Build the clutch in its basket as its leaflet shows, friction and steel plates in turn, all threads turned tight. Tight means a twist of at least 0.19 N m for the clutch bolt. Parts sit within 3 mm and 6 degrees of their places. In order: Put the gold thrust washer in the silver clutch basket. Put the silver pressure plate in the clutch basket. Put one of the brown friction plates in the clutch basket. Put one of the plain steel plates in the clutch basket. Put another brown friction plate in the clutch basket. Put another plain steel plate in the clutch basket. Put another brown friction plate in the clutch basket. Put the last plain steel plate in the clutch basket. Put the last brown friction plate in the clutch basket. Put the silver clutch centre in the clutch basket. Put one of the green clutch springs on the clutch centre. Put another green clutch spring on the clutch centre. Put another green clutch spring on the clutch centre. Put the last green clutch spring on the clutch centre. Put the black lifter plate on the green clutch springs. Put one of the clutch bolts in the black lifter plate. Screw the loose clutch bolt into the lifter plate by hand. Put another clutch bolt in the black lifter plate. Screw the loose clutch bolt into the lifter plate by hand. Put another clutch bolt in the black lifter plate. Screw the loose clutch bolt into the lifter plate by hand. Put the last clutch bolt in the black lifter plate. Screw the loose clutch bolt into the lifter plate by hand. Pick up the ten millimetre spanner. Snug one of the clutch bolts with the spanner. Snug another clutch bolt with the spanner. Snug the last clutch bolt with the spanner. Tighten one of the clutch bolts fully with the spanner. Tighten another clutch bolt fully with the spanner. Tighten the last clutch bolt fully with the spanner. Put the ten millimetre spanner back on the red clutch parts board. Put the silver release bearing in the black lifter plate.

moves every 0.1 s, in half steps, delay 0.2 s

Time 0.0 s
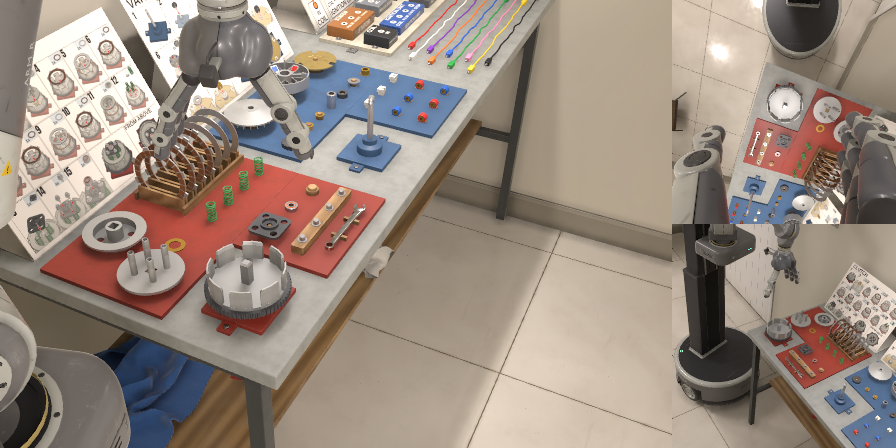C538 R464638467500600500401500515152t500408676i530590678m500590678r470590678e444525381

hold
Ri500503499r500503499
Ri500513494r500513494
Ri500520490r500520490
Ri500528482r500528482
Ri500522485r500522485
Ri500515489r500515489
Ri500507494r500507494
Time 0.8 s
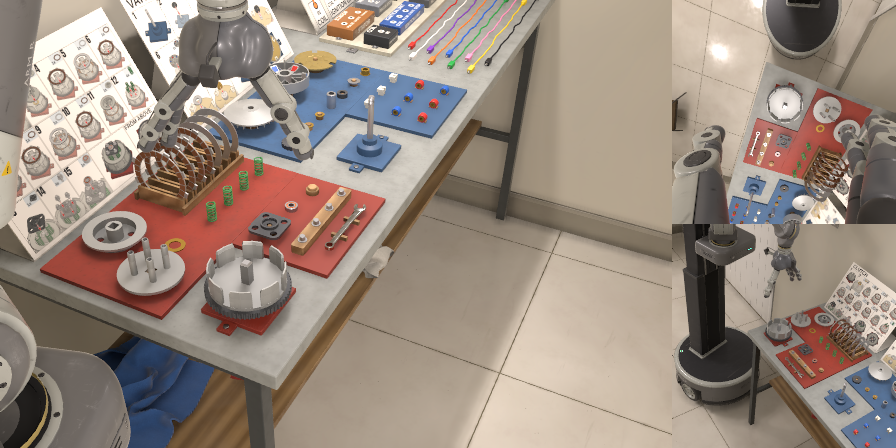C538 R464638467500600500401500515152t500407676i530614666m500590678r470614666e444525381

hold
Rt500501500m500499500
Rt500509500m500491500
R500498500t500512500m500488500
Rt500511500m500489500
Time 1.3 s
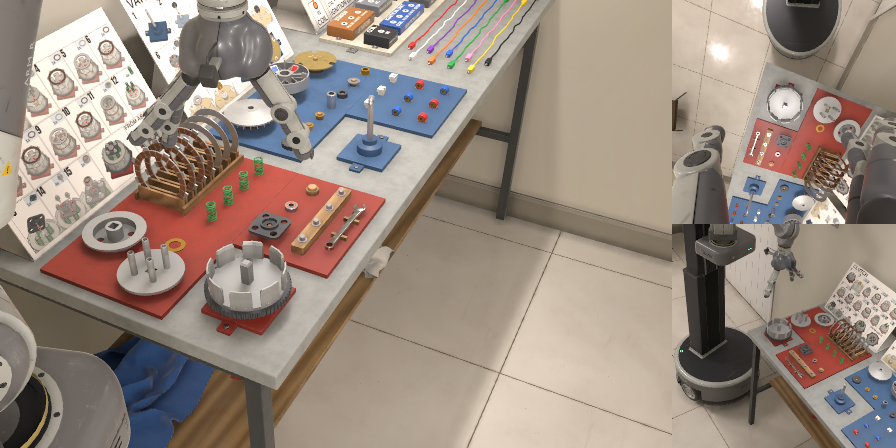C538 R464638467500600500401500515152t500408676i530621660m500589678r470621660e444525381

Rt500509499m500490499
Rt500508499m500489499
Rt500507499m500489499
Rt500506500m500488500
Rt500507500m500487500
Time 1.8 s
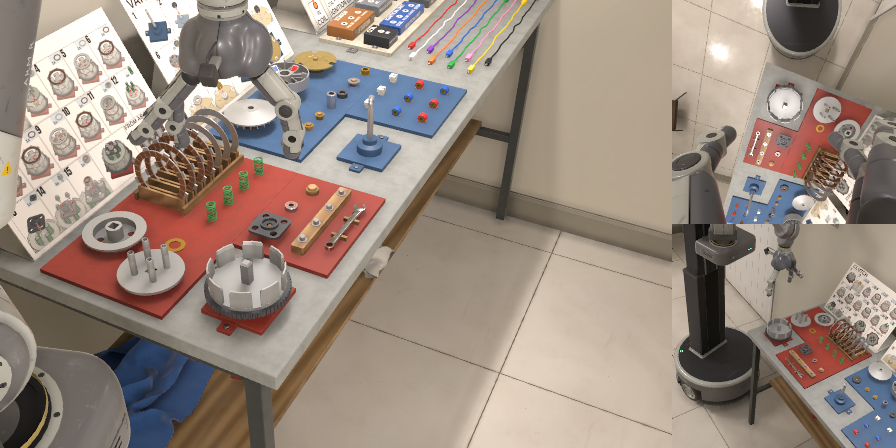C538 R464638467500600500401500515122t500424676i530621660m500570678r470621660e444525381

Rt500508500m500487500 B500500499
Rt500509500m500488500 B500500495
Rt500509500m500495500 B499500488
Rt500509500m500495500 B498500481
Rt500509500m500496500 B498500474
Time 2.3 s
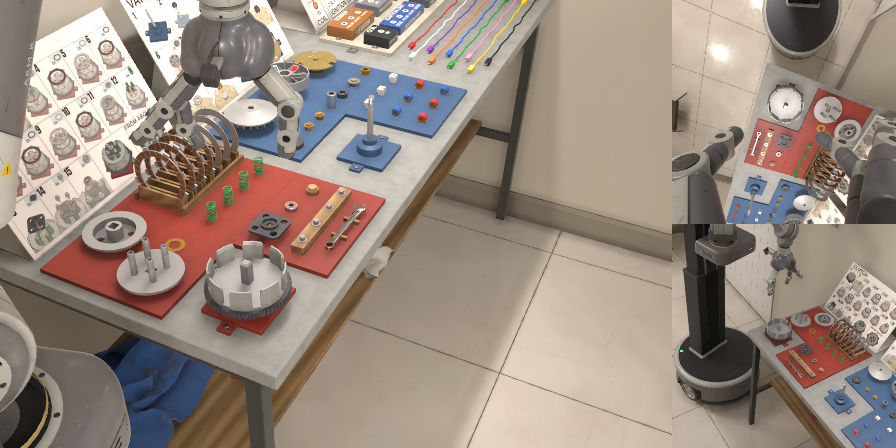C538 R465638467500600500401500516094t500434676i530621660m500552678r470621660e444525381

R501500498t500510500 B497500467
Rt500510500 B496500460
Rt500503500i500503497m500491500r500503497 B496500454
R501498498i500504497m500499500r500504497 B496500448
Rt500503500m500496500 B495500443
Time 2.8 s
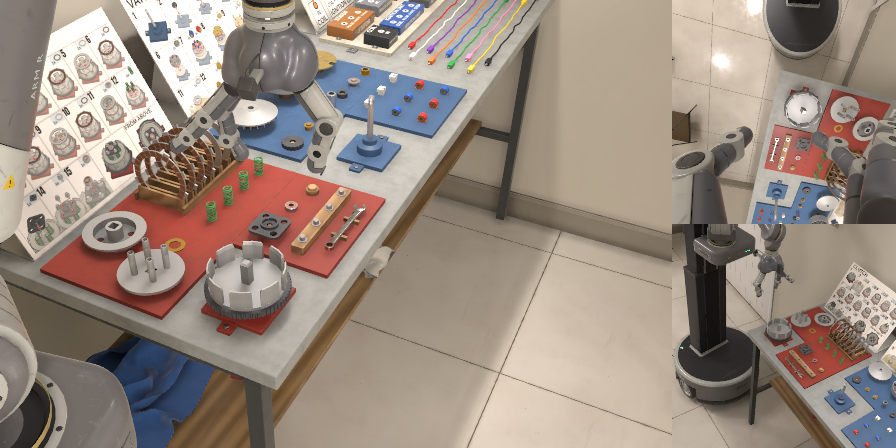C538 R480638458500600500404500528077t500447676i530621660m500548678r470621660e448525376

Rt500515499i500500499m500482497r500500499 B494500437
R501500498t500504500i500502498m500503500r500502498 B494500433
B494500429
B494500426
Rt500497500 B494501423
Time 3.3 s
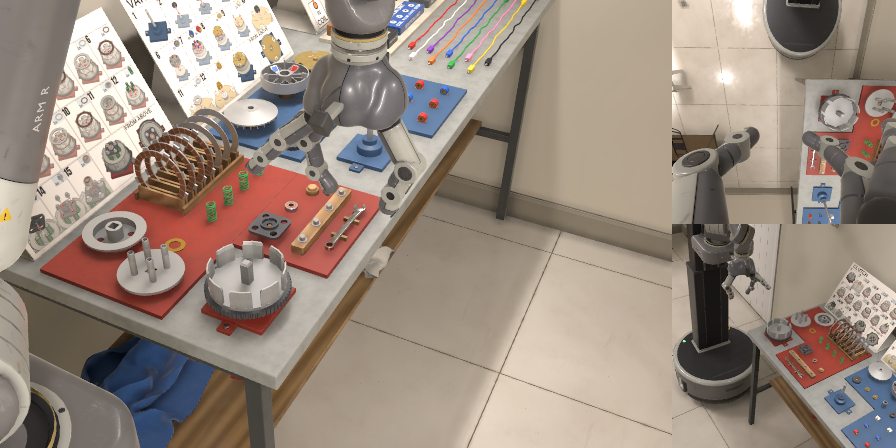C538 R506637437500600500414500550061t500454676i530623658m500538677r470623658e455525365

B493501421
R501500498 B493501420
B493501418
B493501418
B493501418
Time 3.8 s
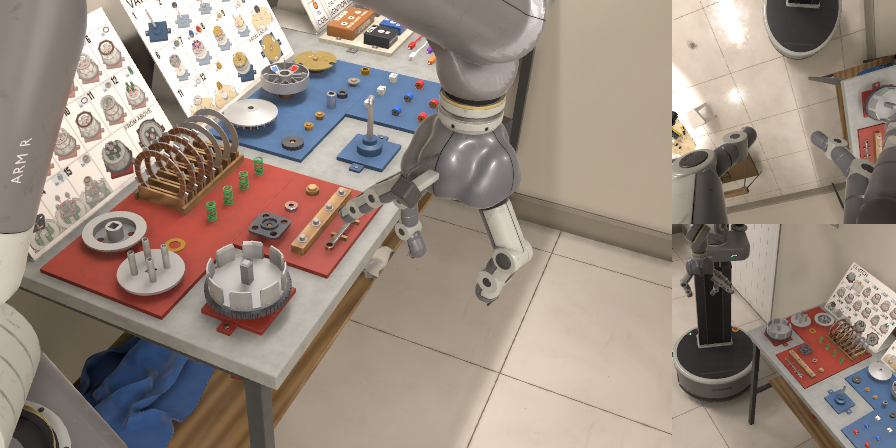C538 R530638402500600500433500574073t500451676i530625656m500547678r470625656e460525350

B493501420
B493501422
B493500424
B494500426
B494500429
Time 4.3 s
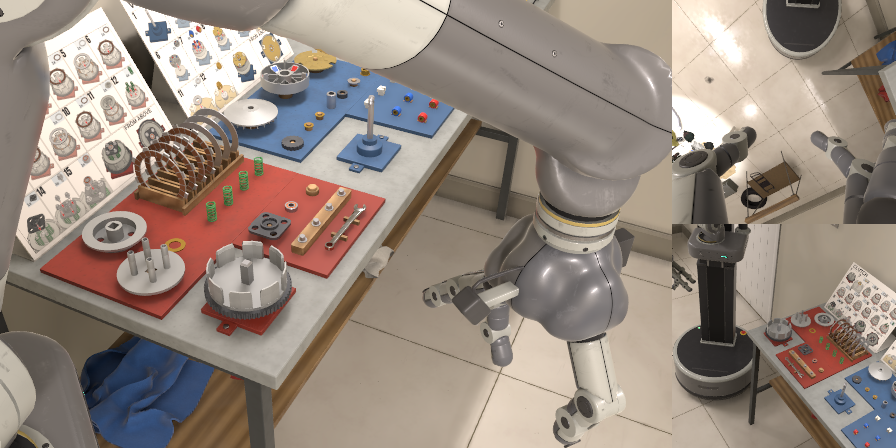C538 R543638360500600500459500591073t500450676i530625656m500547678r470625656e460525332

B494500434
B495500439
R499500502 B495500444
B495500449
B496500455
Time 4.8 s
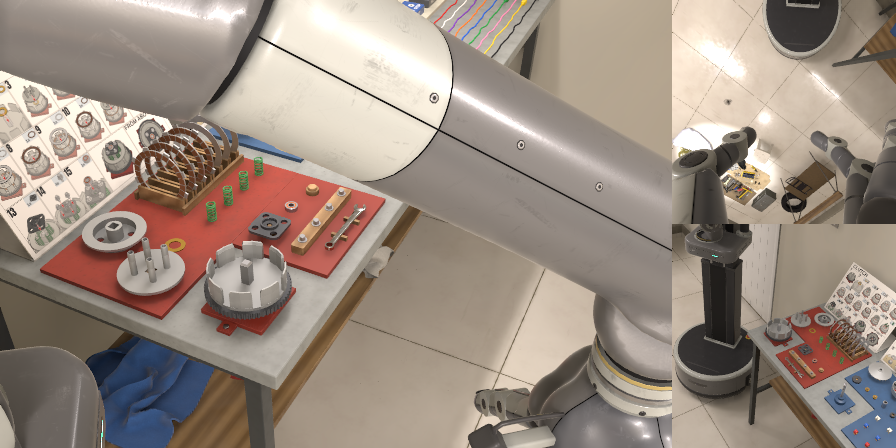C538 R543638324500600500484500599073t500450676i530625656m500547678r470625656e455525318

R499498502 B497500462
B498500468
B498500475
B498500482
R500500503 B499500489
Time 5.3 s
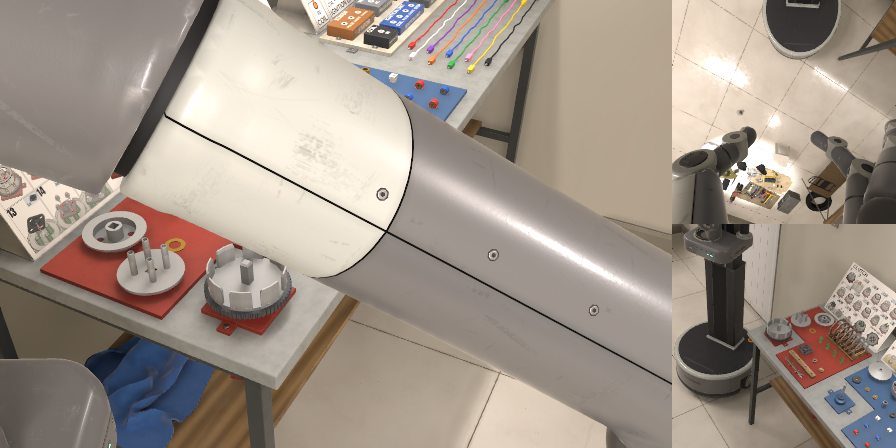C538 R539637303500600500499500600073t500450676i530625656m500547678r470625656e451525310

R500500503
B505500499
B513500500
B522500499
B530500498
